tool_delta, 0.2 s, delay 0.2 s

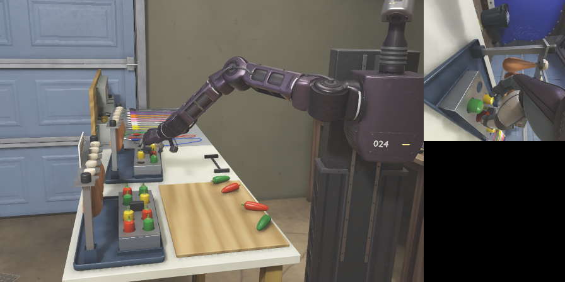R -207 436 1438, -2 73 68, -100 -6 3, 35, tips 13 15 105, 20 63 106, 5 63 106, -9 33 55, -18 33 50. Base. Camera 535, 1 27 96, 100 -2 0

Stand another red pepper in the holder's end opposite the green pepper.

R468502456500500500499t500500500i500500500m500500500r500500500l500500500
